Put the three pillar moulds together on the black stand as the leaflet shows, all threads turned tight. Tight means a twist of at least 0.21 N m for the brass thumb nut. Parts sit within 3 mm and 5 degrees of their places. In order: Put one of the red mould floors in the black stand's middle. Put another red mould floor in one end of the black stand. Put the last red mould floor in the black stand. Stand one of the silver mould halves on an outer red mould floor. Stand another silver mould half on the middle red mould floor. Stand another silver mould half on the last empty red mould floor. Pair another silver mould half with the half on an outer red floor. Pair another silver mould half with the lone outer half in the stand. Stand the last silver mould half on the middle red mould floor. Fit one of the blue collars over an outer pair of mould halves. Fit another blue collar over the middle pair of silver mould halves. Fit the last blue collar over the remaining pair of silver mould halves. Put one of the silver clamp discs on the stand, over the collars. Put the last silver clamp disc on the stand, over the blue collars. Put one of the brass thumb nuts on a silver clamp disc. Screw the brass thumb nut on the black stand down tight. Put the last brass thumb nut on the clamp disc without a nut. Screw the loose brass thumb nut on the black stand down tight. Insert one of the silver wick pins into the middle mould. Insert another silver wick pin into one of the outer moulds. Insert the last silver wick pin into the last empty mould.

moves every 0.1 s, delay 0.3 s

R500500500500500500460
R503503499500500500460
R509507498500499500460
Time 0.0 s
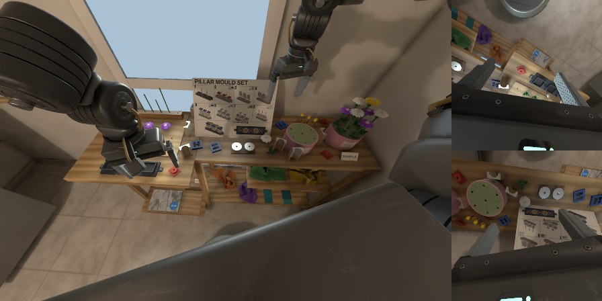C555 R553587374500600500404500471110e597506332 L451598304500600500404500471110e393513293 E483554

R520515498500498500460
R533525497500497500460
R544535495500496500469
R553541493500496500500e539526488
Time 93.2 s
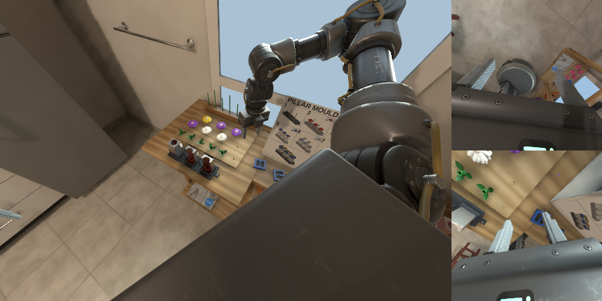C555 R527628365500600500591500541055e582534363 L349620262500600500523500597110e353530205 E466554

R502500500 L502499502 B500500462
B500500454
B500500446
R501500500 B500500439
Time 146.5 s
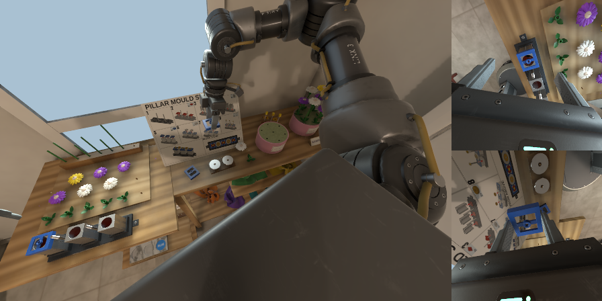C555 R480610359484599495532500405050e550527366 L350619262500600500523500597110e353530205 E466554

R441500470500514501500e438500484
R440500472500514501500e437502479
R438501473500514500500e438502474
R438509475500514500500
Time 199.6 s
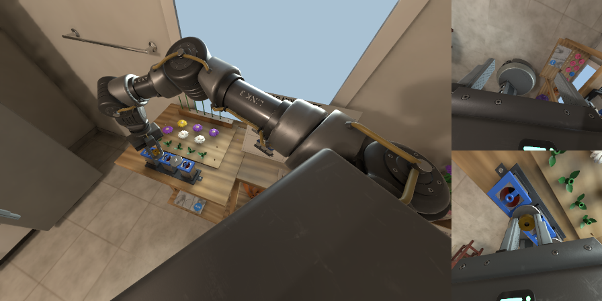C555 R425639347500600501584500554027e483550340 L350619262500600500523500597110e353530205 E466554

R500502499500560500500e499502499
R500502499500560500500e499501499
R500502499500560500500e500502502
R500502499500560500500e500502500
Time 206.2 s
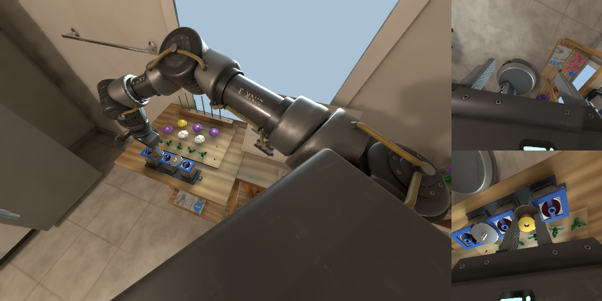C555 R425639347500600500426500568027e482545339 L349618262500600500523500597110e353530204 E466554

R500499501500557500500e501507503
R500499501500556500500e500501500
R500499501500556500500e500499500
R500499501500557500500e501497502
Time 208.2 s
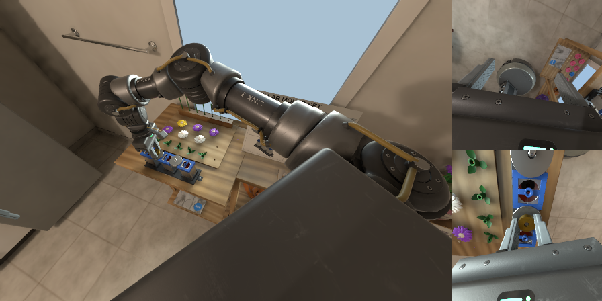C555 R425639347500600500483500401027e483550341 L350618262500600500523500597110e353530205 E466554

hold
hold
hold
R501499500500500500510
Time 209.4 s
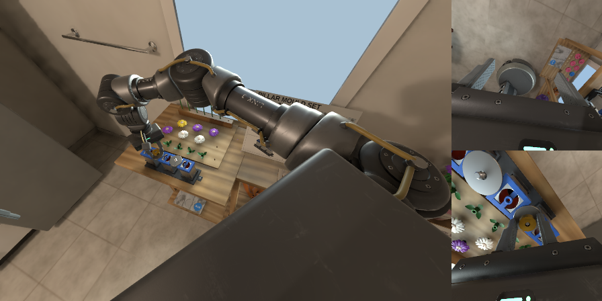C555 R425639347500600500433500426037e483552341 L349619262500600500523500597110e353530205 E466554

R500500500500443500500e498485496
R500499500500444500500
R501499500500444500500
R501500500500444500500e500498500
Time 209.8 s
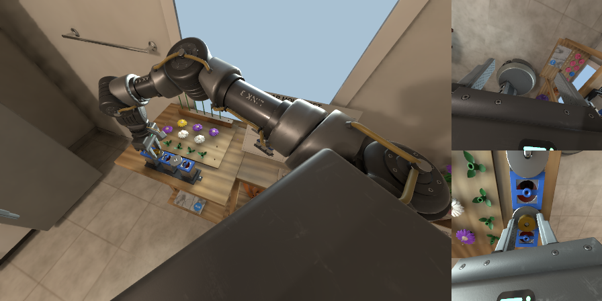C555 R425639347500600500510500400037e482546339 L349618262500600500523500597110e353529205 E466554

R500500501500444500500
R500500501500444500500e500500500
R500499500500443500500e501501501
R500500500500443500500e501501501
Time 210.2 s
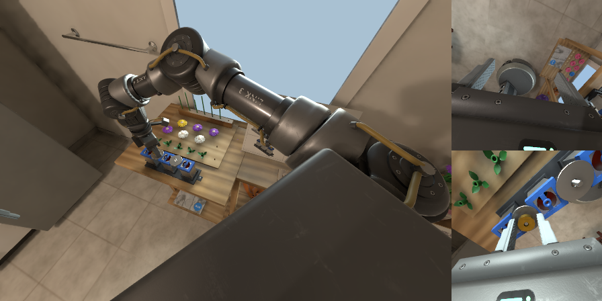C555 R425639347500600500580500441037e482543338 L349619262500600500523500597110e353530205 E466554

R500500500500444500500e500500500
R500499500500444500500e501500501
R500499500500444501500e501500501
R500500501500444500500e501500501
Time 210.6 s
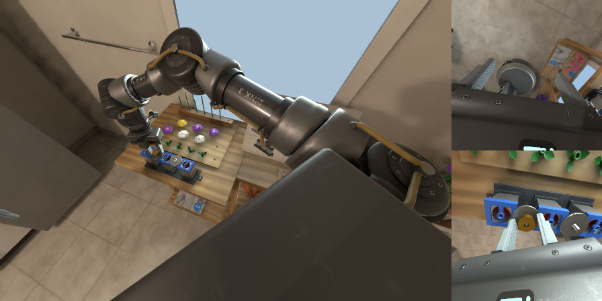C555 R425639347500600500598500522037e482543338 L349618262500600500523500597110e353530205 E466554

R500500501500444500500e500500500
R500500500500444500500e500499500
R501500500500444500500e500500500
R501499500500444500500e500500500
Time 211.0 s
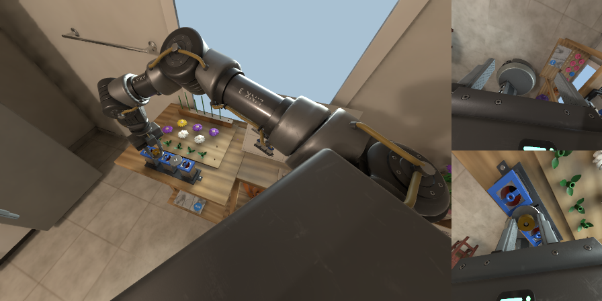C555 R425638348500600500557500582037e482543338 L349618262500600500523500597110e353530205 E466554

R500500500500443500500e500500500
R500499500500443501500e500499500
R500500500500443500500e500500500
R500500500500443500500e500500500
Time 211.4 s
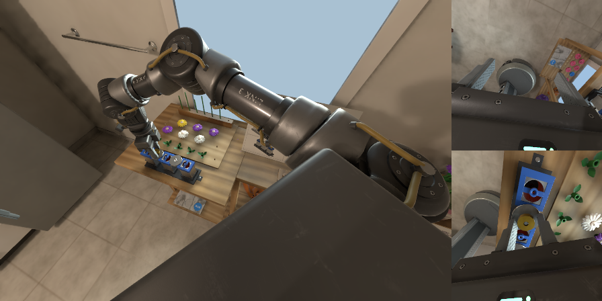C555 R425638348500600500467500594037e482543338 L349618262500600500523500597110e353530205 E466554

R500500500500444500500
R500499500500448500477e500492498
R501499499499467500500
hold
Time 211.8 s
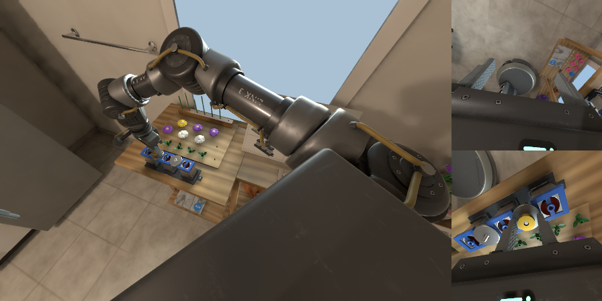C555 R425639348500600500407500537037e482542338 L349618262500600500523500597110e353530205 E466554

R500500500
R500500500500500500500
hold
hold
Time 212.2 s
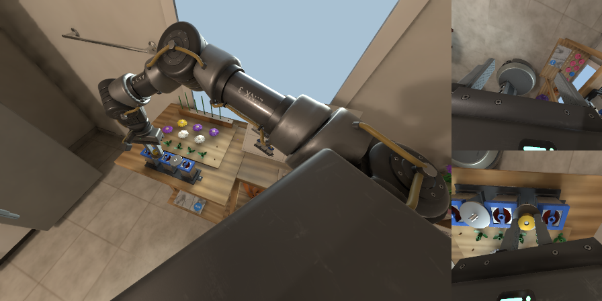C555 R425638348500600500400500508027e482541338 L350618262500600500523500597110e353530205 E466554

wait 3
R500501500
hold
hold
R500501500500524500500
R500501500500548500500
R500501500500556500500
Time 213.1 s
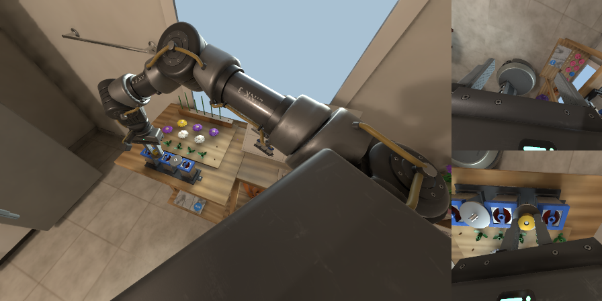C555 R425638348500600500400500508027e481541338 L349618262500600500523500597110e353530205 E466554

R500501500500557500500
R500501500500557500500
R500501500500557500500
R500501501500557500500e501509502
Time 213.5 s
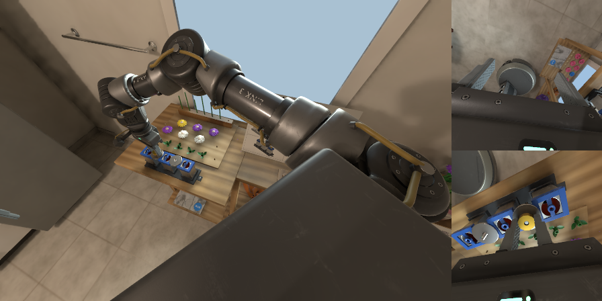C555 R425638347500600500427500568027e482546340 L349618262500600500523500597110e353530205 E466554

R499501501500557500500e499503499
R499501501500557500500e499501499
R499501501500557500500e499502499
R499501502500558500500e500501501
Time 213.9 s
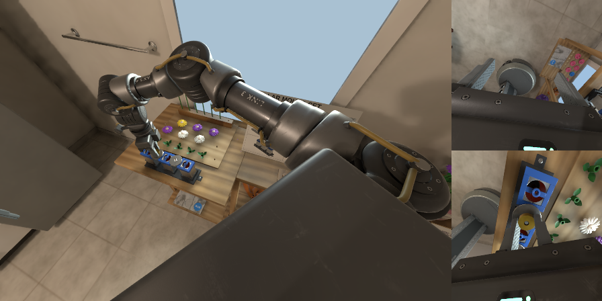C555 R425638347500600500503500600027e483549340 L349618262500600500523500597110e353529205 E466554

R500501502500557500500e500500500
R500501502500558500500e500502500
R500501502500557500500e500501500
R500501502500557500500e500499501
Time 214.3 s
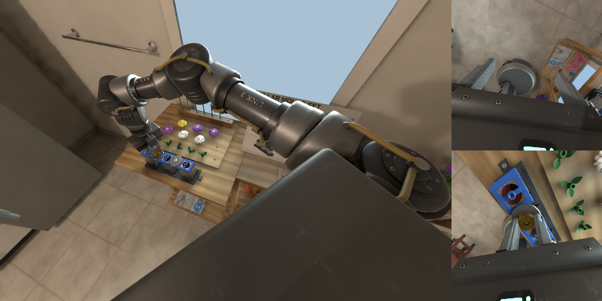C555 R425638347500600500577500563027e483550340 L349618262500600500523500597110e353529205 E466554

R500501502500557500500e500500501
R500501502500557500500e500500501
R501501502500558500500e501501502
R501501502500557500500e501501502
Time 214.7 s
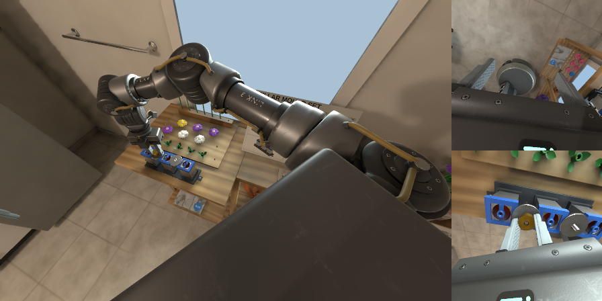C555 R425638347500600500599500483027e483550340 L349618262500600500523500597110e353529205 E466554

R501501502500556500500e501500502
R501501502500557500500e500500500
R501501502500557500500e500500499
R501501501500557500500e501501502
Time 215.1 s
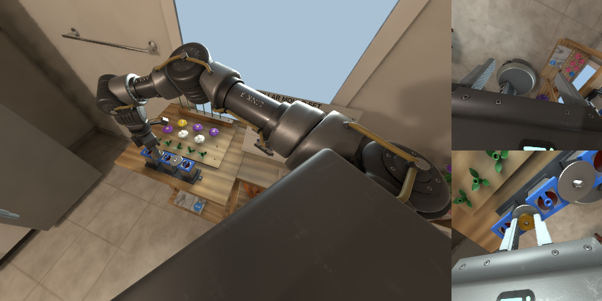C555 R425638347500600500552500414027e483550340 L350618262500600500523500597110e353529205 E466554

R502501501500557500500e502502501
R502501501500557500500e502501502
R502501501500552500500
R501501501500533500500
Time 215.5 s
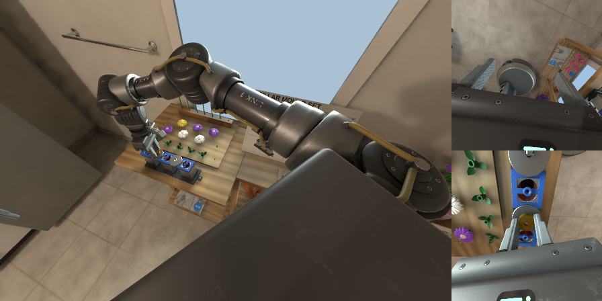C555 R425638347500600500469500405027e483550340 L349618262500600500523500597110e353529205 E466554

Re500500500
R501501500500502500500
hold
hold
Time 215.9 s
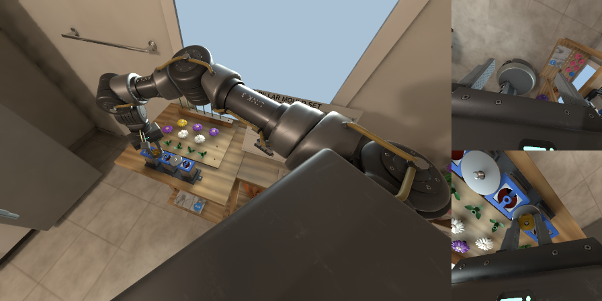C555 R425638347500600500421500439027e483552341 L349618262500600500523500597110e353529205 E466554

R501501500500500500510
hold
hold
R501500501500499500500
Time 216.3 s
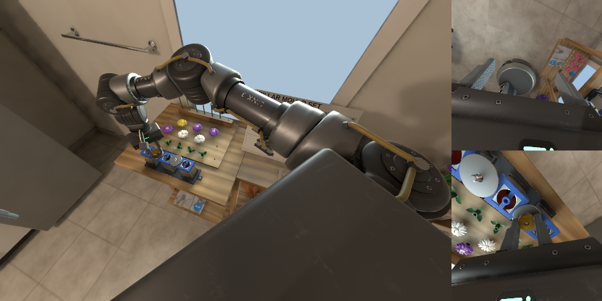C555 R425638347500600500420500440027e483551341 L349618262500600500523500597110e353529205 E466554

R501500500500495500500
R500500500500476500500
R500500500500455500500
R500499500500445500500
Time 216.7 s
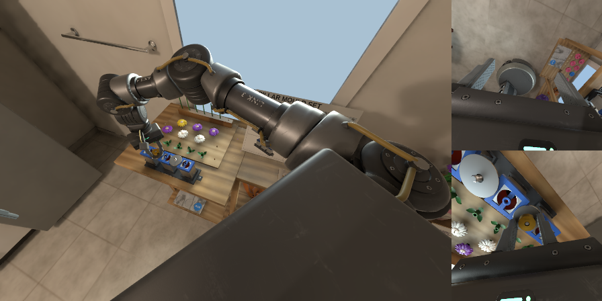C555 R425638348500600500420500439037e483551341 L349618262500600500523500597110e353529205 E466554

R500500500500444500500e497484495
R500500500500442500500
R500500499500443500500e499492498
R500500500500444500500
